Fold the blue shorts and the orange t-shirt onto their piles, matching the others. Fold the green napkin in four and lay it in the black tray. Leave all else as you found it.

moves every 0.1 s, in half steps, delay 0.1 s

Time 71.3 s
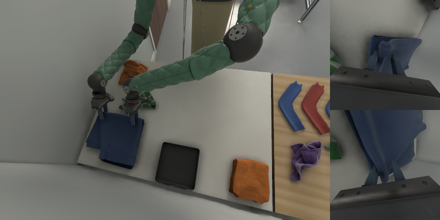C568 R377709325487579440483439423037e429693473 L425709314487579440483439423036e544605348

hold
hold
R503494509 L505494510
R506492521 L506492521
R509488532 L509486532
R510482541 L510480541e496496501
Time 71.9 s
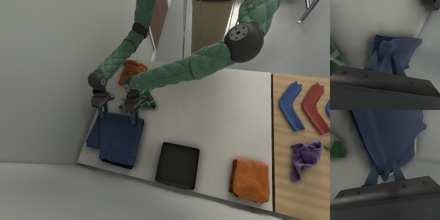C568 R378708327487579440483439423037e430694475 L425708317487579440483439423036e545605348

R511474543 L513476544e496490499
R513470544503500499503 L513470544503500499503
R513462540505500497500 L513464540505500497500
R513456538507500498504 L511456537507500498503
R513452531509500499500e477488501 L512452533509500499500
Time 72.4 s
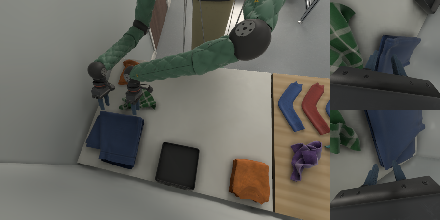C568 R381701338488580442483440422041e430695483 L428701328488580442483440422041e547601346

R512452529511500499500 L513450531511500499500
R512450527513500498500 L514452528513500498500
R513452525516500497504 L511452525516500497504e509480492
R512448521518500497500 L512450521518500497500e509480492
R511454518516500497500 L512454516516500497500e508484494
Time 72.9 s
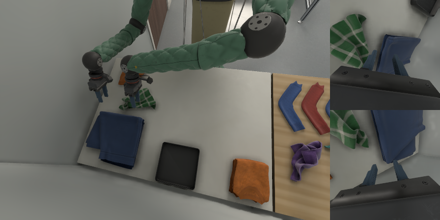C568 R384689345489587451482450415045e424692484 L431689335489587452481450415045e552594342

R511462512511500497500 L512464510511500497500
R508472507509500499500 L508472509509500499500
R505484504 L506486506
L503492503
hold
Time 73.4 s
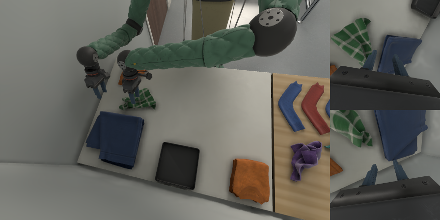C568 R385682347491591459481458411045e420689479 L433682337491591459481458411045e556589340

hold
B500501500
B498509500
B493522500
R508492502500500500500 B489537500
B487547500
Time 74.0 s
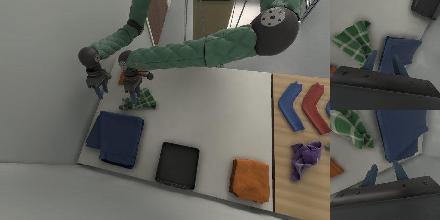C568 R388684347491591459481458411045e424689479 L436683337491591459480458411045e561589340

B486553499
B485553499
B487545500
B490534501
B494518501
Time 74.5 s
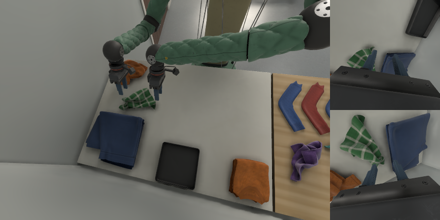C568 R418681350490590459481457412045e450689481 L466681340490590459481457412045e587589342

hold
hold
hold
hold
hold
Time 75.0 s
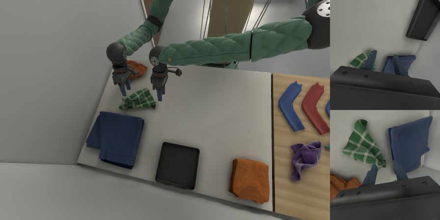C568 R419683349491591459480458411045e455689482 L467683339491591459480458411045e590590343

hold
hold
hold
R497500501
hold
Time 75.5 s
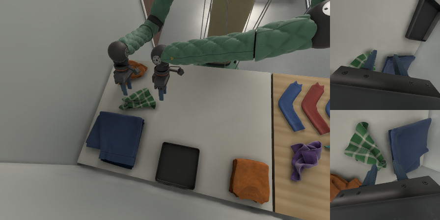C568 R421682350491591459481458411045e455689482 L469682339491591459481458411045e591589343

R505494504 L508496502
R505494510502496501500 L519494500
R505496518504492501500 L528496498502500501500
R504500528503488503500 L539496498504500499500
R503502537503486503500 L549498499504500499500
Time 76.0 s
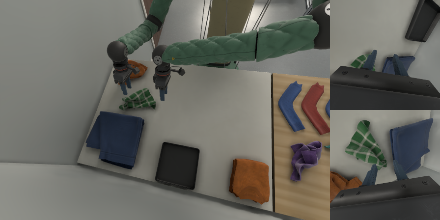C568 R421682351492591460483459410045e454689483 L471682339491591459481458411045e594589342

R502502547508482502500 L564498497504500499500e549502486
R502504553510478503500 L576498497507500498500e560496483
R504506560510474503500 L590498495509500499500e571496483
R505508563510472503500 L596500495509500499500
R505506563511472506500 L599498494509500499500
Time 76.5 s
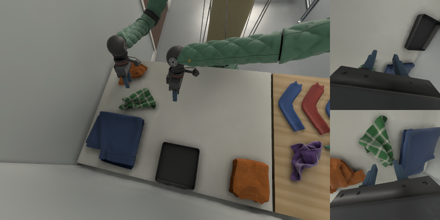C568 R421684364496593465501465406045e449686495 L488683338491593464480463409045e610587337

R505510564511472506500 L603500493509500497500
R505510564510472503500 L600500496509500497500e582496493
R505512564510472503500 L600500496509500497500e583492495
R505512564511472504500 L600498496509500499500e587492498
R505512564511472504500 L604500497509500499500e587498503
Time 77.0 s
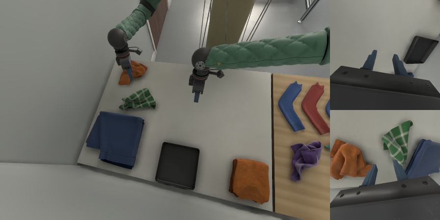C568 R422687380501596473526473407045e442681511 L514683336493596472479471407045e635585334

R505512563511472504500 L601500499509500497500e584500506
R506514567511472504500 L603502499509500497500e587498509
R506516567511472506500 L601502499509500499500e584496512
R507518565511472506500 L603504499509500499500e587494515
R508520561511472504500 L602504501509500497500e584498518
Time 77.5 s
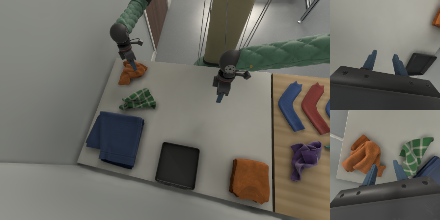C568 R423691395503598482548483414045e437672527 L538684335495598479479478405045e660583335

R507522557510472503500 L601504501509500497500e579498521
R506526554510472503500 L602506501509500497500e584496525
R505530550511474504500 L601506501509500499500e581496528
R506532542511476506500 L600506502509500499500e583492531
R506534535509478505500 L600508502509500499500e580496534
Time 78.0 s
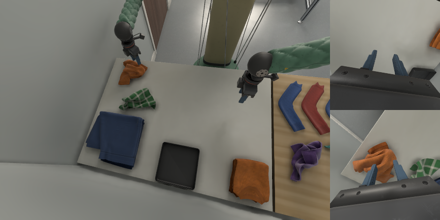C568 R425698410502600492569492428045e433664540 L564685334497599487478487403045e685581342

R505534529508480502500 L601508505509500497500e579494536
R505526523506484502500 L595508505509498497500e569494534
R503520518504488501500 L589508505509498499500
R503512511502492501500 L574506505507500498500
L564506504505500497500
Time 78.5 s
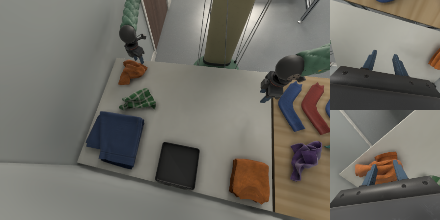C568 R426707418500600499582499442045e430659545 L592688335498600496479496402045e706579352

L549504503504500499500
L539502504
L528500505503500499500
hold
hold
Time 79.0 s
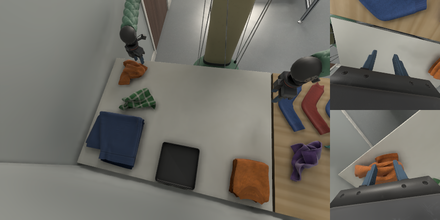C568 R426708419500600500583500444045e430658546 L604690335499600499479499402045e716579358

L502498501
hold
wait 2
L502500501
hold
hold
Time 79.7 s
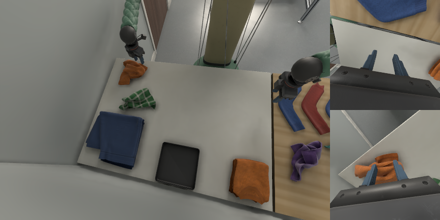C568 R426708419500600500583500444045e430658545 L605690335500600500479500402045e716579358

hold
R503502503
R505508504
R508516502
R508520502
R508524502
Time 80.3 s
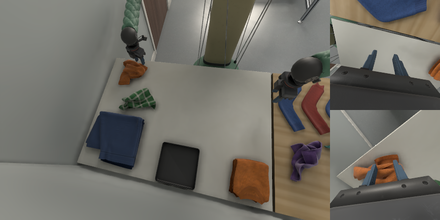C568 R427711419500600500583500444045e431659546 L605690335500600500479500402045e716580358

R506526502
R504526501
R504524501
R503522499
R501522498
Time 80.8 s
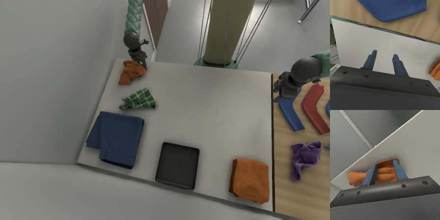C568 R427719419500600500583500444045e433661546 L605690335500600500479500402045e716580358

R500518500
R500512500
R500504500
R500504500500500500493
hold
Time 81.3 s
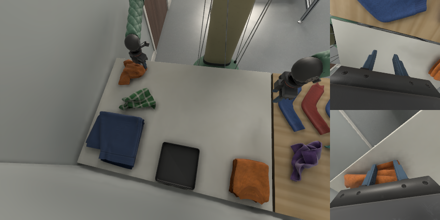C568 R427722419500600500583500444045e434662545 L605690335500600500479500402045e716580358

R502504501500500500493
hold
R501504503500500500494
hold
hold
hold
